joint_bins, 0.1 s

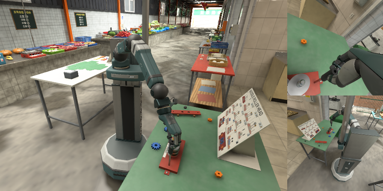R joints -31 63 61 19 0, 690 403 156, 0 0 -100, 85 52 0, 14, tips 15 32 124, 23 61 125, 6 61 125. Torso joints 729. Base. Camera 1241 354 652, -89 -13 -44, -15 99 1

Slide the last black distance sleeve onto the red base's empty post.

128 133 126 125 128 0 128 128 128 128 128 128 128 128 128 128 128 128 128
